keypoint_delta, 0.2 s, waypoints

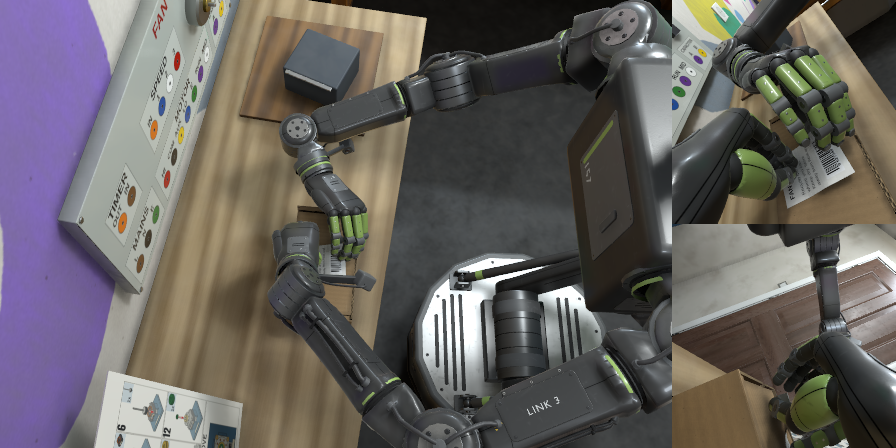R 26 1094 418, 2 61 -79, 67 -59 -44, 13, tips 14 32 124, 22 59 125, 4 61 125, -12 61 122, -28 61 109. L -41 1096 408, 0 99 10, 5 10 -99, 0, tips 14 -41 124, 21 -51 126, 4 -49 125, -13 -51 122, -27 -53 109. Base. Camera 1973, 1 92 39, 100 -1 0

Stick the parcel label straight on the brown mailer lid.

R501500502496503502502497498t503496501i500501500m500501500r500500500l500501500 L500510500501500499501500499t501498499i500502499m501500500r500500500l500500500 B500500500
